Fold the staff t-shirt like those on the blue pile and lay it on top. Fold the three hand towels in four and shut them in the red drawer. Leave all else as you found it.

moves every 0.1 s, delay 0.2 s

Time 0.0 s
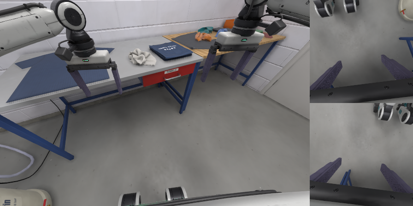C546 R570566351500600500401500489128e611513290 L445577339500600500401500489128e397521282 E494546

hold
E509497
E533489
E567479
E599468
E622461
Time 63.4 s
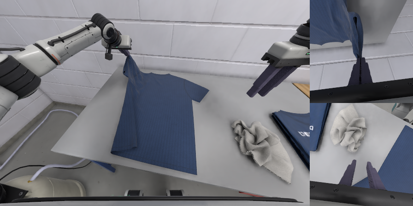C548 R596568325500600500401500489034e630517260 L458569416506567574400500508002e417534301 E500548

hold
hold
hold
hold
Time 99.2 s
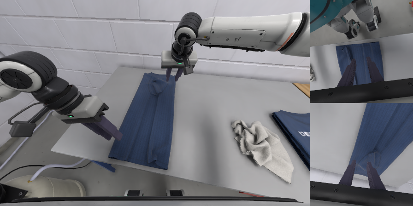C548 R523580365498591542400499498035e588515299 L465589291533594494407533516035e376545267 E500548

R520493465491504500500 L481489510501500506500
R521493464491504500500 L481489510501500506500
R521494463491503500500e521495485 L481489511501500506500
R520494463491503501500e520495484 L481489511501500506500
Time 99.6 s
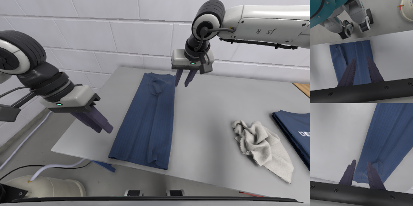C548 R533577349500595532400498503035e598513293 L457584296524597496404525516035e376542268 E500548

R520495462491503501500e520497484 L481490511501500507500
R520495462492503500500 L481491511501500507500
R521496462492504500500 L480491511501500506500
R521497461491504500500 L480492511501500506500
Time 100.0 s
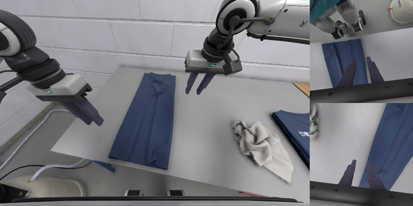C548 R543574331500598519400499508035e610511284 L447579301514599497402514516035e376538269 E500548

R520497460491503500500 L480492511501500506500
R520497461492503501500 L480493511501500506500
R518498465492503501500e517503480 L482494510501500505500e497482495
R515500470493502500500e513502483 L485495509501500505500e496480495
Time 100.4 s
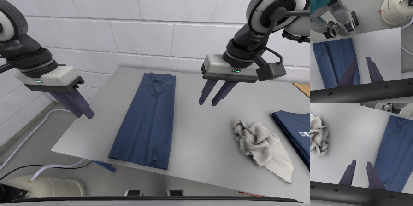C548 R552572314500600508401499514035e619513276 L438575306506600498402506516035e376537269 E500548

R511500477495502500500 L488496507501500504500e498491497
R508500484496501500500 L492498504e500496499
R504500491 L495499502501500501500e500499499
hold
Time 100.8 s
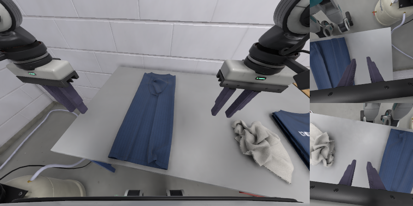C548 R557572304500600501401500516035e624513270 L433573309501600499401501517035e375531268 E500548

hold
hold
B499500498
R500500500 B497500491
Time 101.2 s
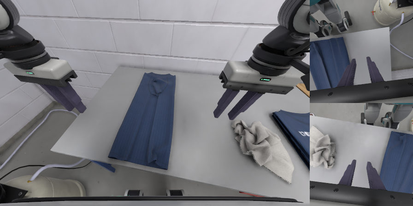C548 R558572303500600500401500516035e624514269 L432573309500600500401500516035e375531267 E500548

B494500481
B492500471
R501500499500501500500 L501500500 B489500462
L501500501 B486501454
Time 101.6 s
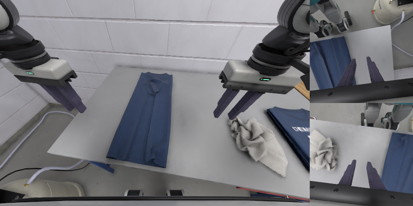C548 R558572303500600500401500516035e624514271 L432573309500600500401500517035e375531266 E500548

B484501446
B482501439
B480501433
L501500500 B478501428
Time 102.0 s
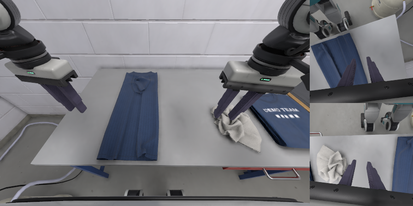C548 R558572302500600500401500517035e623514273 L432573309500600500401500517035e374531265 E500548

B478502425
B477502422
R500500500 L500500500500501500500 B477502421
B476502421
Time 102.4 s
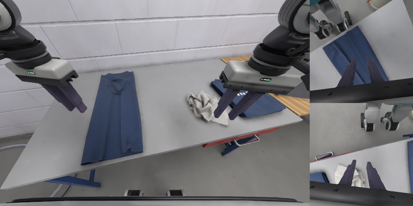C548 R558572303500600500401500517035e623514274 L433573309500600500401500517035e374531265 E500548

B477502423
B478501425
B479501428
B480501433
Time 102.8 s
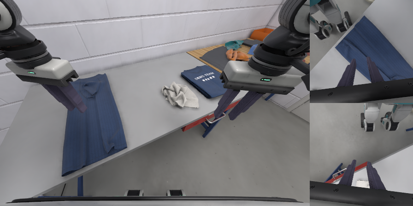C548 R558572302500600500401500517035e623514274 L433573309500600500402500517035e374531265 E500548

B482501440
L499500500 B484501447
B486501454
L499500500 B489500462
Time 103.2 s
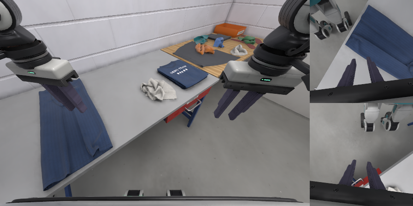C548 R558572302500600500401500517035e623514272 L433573309500600500402500517035e374531266 E500548

L499500500500499500500 B492500472
R499500501 B495500481
B497500491
R499500501 L499500500 B498500502
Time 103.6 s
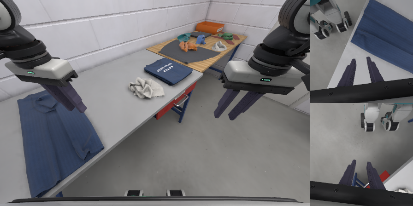C548 R558572302500600500401500517035e624514270 L432573309500600500401500517035e375531267 E500548

B496500513
B492500524
L499500499 B487500536
L499500498 B483499546
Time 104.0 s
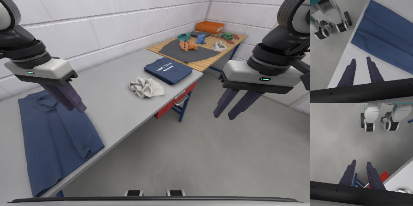C548 R558572303500600500401500517035e624514269 L432573309500600499401500517035e375531267 E500548

R499499500 B480499554
R499500500500499500500 B478499562
R499500500 B476499568
B474498573
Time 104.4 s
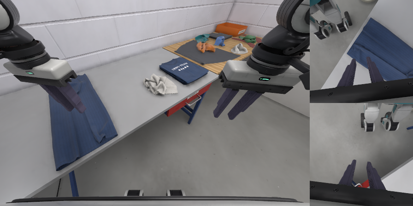C548 R558572303500600500401500517035e624513270 L432573309500600500401500517035e375531267 E500548

B473498576
L500499499 B473498577
B474498576
B474498573
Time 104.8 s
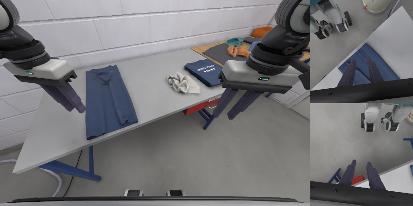C548 R558572303500600499401501516035e624513270 L432573309500600500401500517035e375531267 E500548

B475498569
L500500500 B478499563
B481499555
B484499547
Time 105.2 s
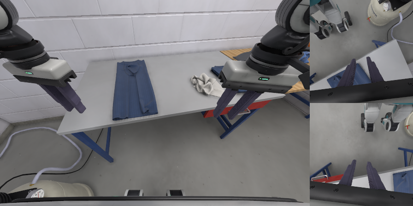C548 R558572303501600500401501516035e624513270 L432573309500600500401500517035e375531267 E500548

R501500500 L501500501 B487499537
B491500526
B495500515
R501500500 L501501501
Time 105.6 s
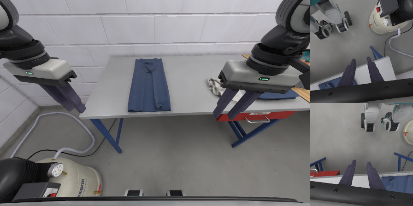C548 R558572303501600500401501516035e624513270 L432573309500600500401500517035e375531267 E500548

hold
hold
hold
hold
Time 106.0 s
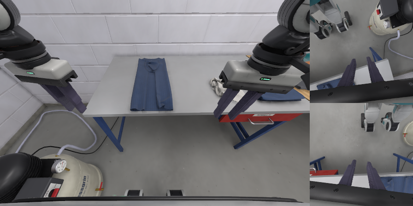C548 R558572303500600500401500516035e624514269 L432573309500600500401500517035e375531267 E500548

hold
R497500504500502500500 L504500502500502500500
R494500508500505500500 L508500503500505500500e503496505
R491501512501508500500 L511501505501508500500e506495508
R488502514501511501500 L514502507501511500500e508493510
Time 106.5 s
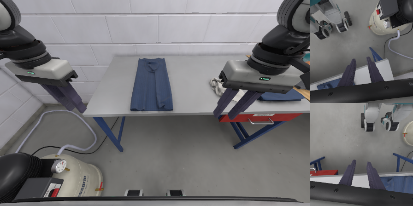C548 R557572303500600500402500517035e624513270 L433573309500600500402500518035e376531268 E500548

R485503517501513501500 L517503508501513500500e510491512
R484505520501514501503 L518504510501514501503
R484507520501514500500 L519505511501514501500
R484507520502514501500 L519507511501514500500
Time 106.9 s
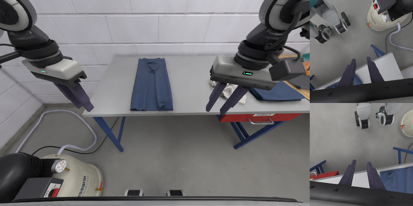C548 R552572309500600501406499533035e619511275 L439574312500600501406499533035e379528272 E500548

R484508520502515501500 L518508512502515500500
R484509519501515501500 L518509512502515500500
R484510519501514501500 L518509513501514500500
R484511519502514501500 L517510513501514500500
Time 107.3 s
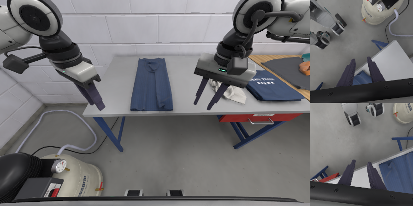C548 R545576318499600502415498553038e612511282 L447577317499600502415498553038e385528280 E500548

R485512518502515501500 L517511514502514500500
R485513518502515501500e484499511 L516512514502515500500
R486514518502514500500 L515513514501515500500
R485513517502514501503 L515513515501514500503
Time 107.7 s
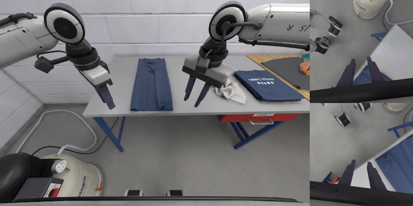C548 R538580326499600504429497571038e605511288 L455581323499600504429496570038e391530286 E500548

R485514517501514501500 L515513515502514501500
R487515517501514501500 L515514516502515501500e513501509
R486517517502515501500 L514516516501515500500e512502508
R486519517502515501500 L513518517501514500500e512509508
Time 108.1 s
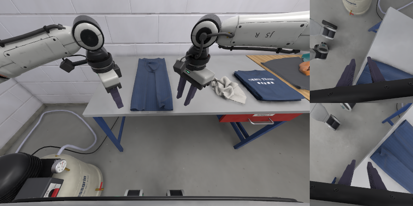C548 R531587334500600506446495584038e597512294 L461587330499600506447495584041e397533291 E500548

R486523516501514501500 L512522517501514501500e514512509
R487526516501514502500 L513526518501514501500e514510509
R487530515501515502500 L513530519501515501500
R488531515501514501500 L512532519502514501500
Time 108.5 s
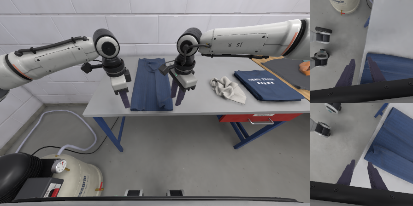C548 R525595341500600507467493594041e589516299 L467595337500600507467494594041e403536295 E500548

R489529513501512501500 L510530517502512501500
R491526510501511501500 L508526514501511500500
R494520508501508501500 L506520511501508500500
R495513506501505501500 L504514508501505500500
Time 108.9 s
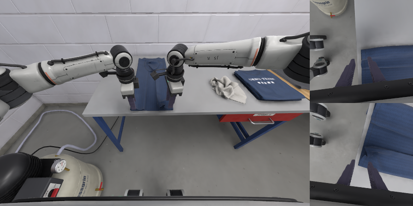C548 R520608347500600507488493599041e581523303 L472608345499600508487492599041e410540298 E500548

R497506503 L503507504501503500500
R499502501501501500500
hold
hold
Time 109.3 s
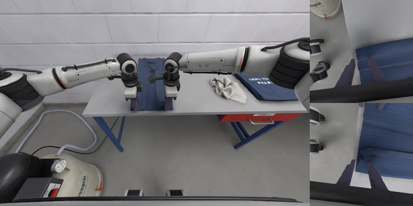C548 R518614350500600508497492600041e578526304 L474615349500600508497492600041e414544299 E500548

hold
hold
R500503500 L500503500
R500507500 L500507500
R500509499 L500508500
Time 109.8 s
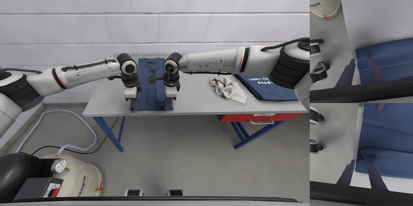C548 R518614350500600509497491600041e578527304 L474614349500600509497491600041e413544299 E500548

R500508499 L500508499
R500508500 L500508499
R500507500 L500508500
R500505500
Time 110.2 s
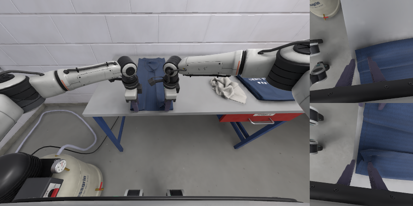C548 R518617350500600509497491600041e578528304 L474617349500600509497491600041e413545299 E500548

hold
L500500500
hold
hold
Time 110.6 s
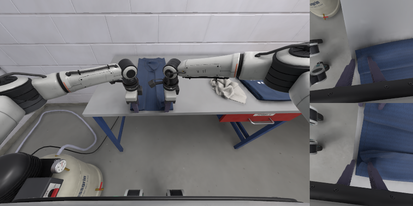C548 R518620350500600509497491600041e577529304 L474620349500600509497491600041e414546299 E500548

R500501500 L500502500
L500503500
R500502500 L500504500
R500502500 L500504500
R500502500 L500505500
R500502500
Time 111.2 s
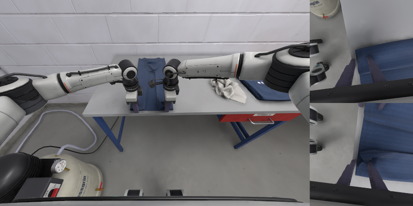C548 R518620350500600509497491600041e577530304 L474621349500600509497491600041e414547299 E500548

hold
R500503501
hold
hold
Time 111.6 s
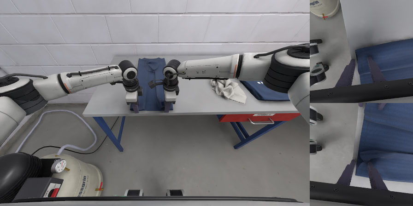C548 R518621350500600509497491600041e577530305 L474621349500600509497491600040e414547299 E500548

R500503500
R500503500499500500492 L500505500499500500493
R500503502 L500504502
R500503503500500500486 L500504503500500500486
R500503505 L500504504
R500503506500500500480 L500505503499500500490
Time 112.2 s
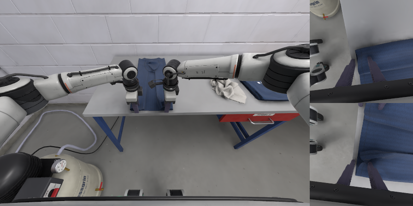C548 R518621351500600508497492600041e577530305 L474621350500600509497491600028e414547299 E500548

R500503504 L500505504499500500490
R500504503500500500490 L499505503499500500493
R500504504500500500490 L499505503
R501504504499500500495 L499505503499500500494
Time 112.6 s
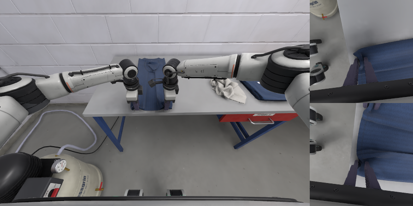C548 R517621352500600509497491600020e576531305 L474621351500600509497491600017e415547300 E500548

R501505504 L499505504
R501505504 L499505504
R501504504 L499505503
L499505503
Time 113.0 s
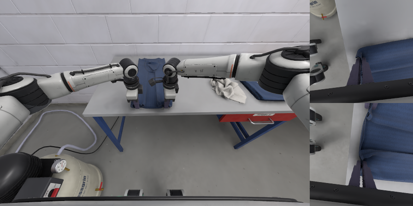C548 R517620354499600509497491600007e575531305 L474620353500600509497491600006e416547300 E500548

R500503501
hold
hold
hold
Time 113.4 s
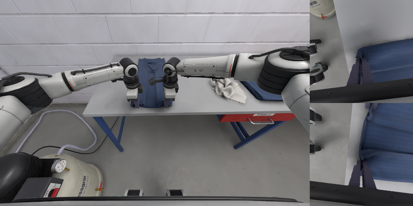C548 R517620355499600509497491600006e575531305 L474620354500600509497491600006e417547300 E500548

hold
R501501500 L499502499
R501498499499500499500 L499499498499500500500
R501493498 L499495497498500500490
R501489497498500500490 L499490496498500500500
R501488496498500500500 L500488496498500500500
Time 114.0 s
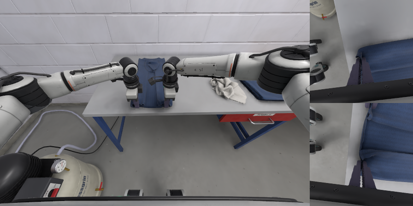C548 R517619354500600508497492600006e575530305 L474619352500600508497492600006e416546300 E500548

R500489497 L500489497
R500492497499500500500 L500491497499500500500
R500494498 L500494497499500500500
R500497499499500499500 L500497499
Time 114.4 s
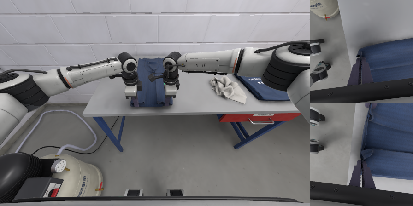C548 R518615353500600506497494600004e576528305 L474615351500600506497494600005e416545300 E500548

L500499500
hold
hold
hold
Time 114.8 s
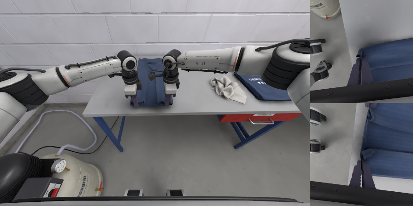C548 R518613352501600505497495600004e575528305 L474614351500600505497495600005e416544300 E500548

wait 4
R501500494 L500500494
R501500487 L500500487499500500500
R500500481499499500500 L500500481
R500500477498499500500 L501500476498500500500e490498496
R501499472498500500500 L500500472
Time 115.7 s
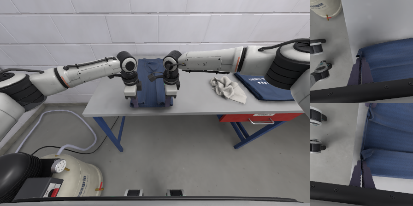C548 R518614348501600505497495600004e578527304 L474614347500600505497495600005e413544299 E500548

R501499468498500500500 L500500468498500500500
R501500466497500500500 L500501466497500500500
R501500467 L501500467
R501500467498500500500 L501500467497500500500
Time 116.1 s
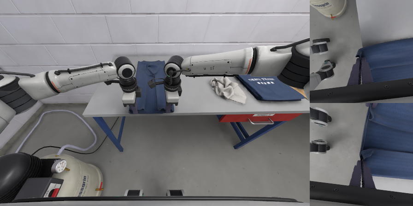C548 R518614336501600503496497600004e584525302 L474614334500600503497497600005e407545296 E500548

R501500466498500500500e508493496 L501500466
R500500466498500500500 L501500466
R500500467 L500500467e493499496
R501500467 L500499467e495497497
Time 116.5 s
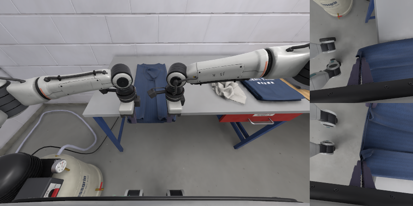C548 R519614323500600501496499600004e587523301 L475614321500600501497499600005e404546295 E500548

R501500467499500500500 L501499467
R501499467 L501499467
R501498467 L501499467
R501498467 L500499467
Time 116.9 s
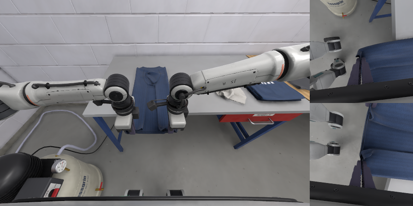C548 R519614308500600500497500600004e589521300 L475614307500600501496499600005e401546293 E500548

R501499468 L500499468
R500499471 L500499472
R500499476e495496501 L501499476
R501499482e496495500 L501499481
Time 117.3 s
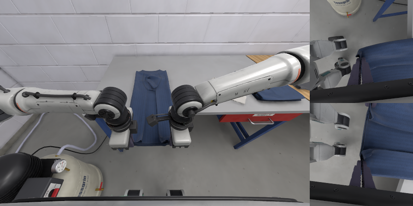C548 R520613294500600500497500600004e590519299 L476613292500600501497499600005e400547292 E500548

R501499487 L500499487499501500500
R500500493499500500500 L500500493
hold
L500500500
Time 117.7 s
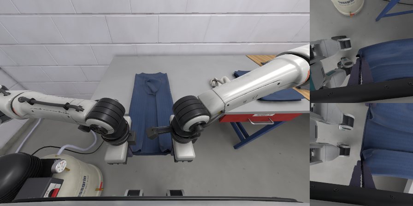C548 R520613285500600500497500600004e588518299 L476613284500600500497500600005e401548292 E500548

hold
hold
hold
R500494501501500500500 L500494501
R500487502 L500487502501500500500
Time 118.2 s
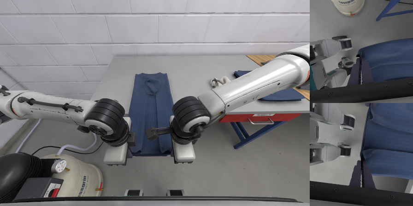C548 R520613285500600500497500600004e588518299 L476613283500600500497500600005e401548292 E500548

R500481503501500500500 L500481504
R500476506501500500500 L500477506502500501500
R500472508502500499500 L500472508502500501500
R499470510502500500500 L500469510502500500500
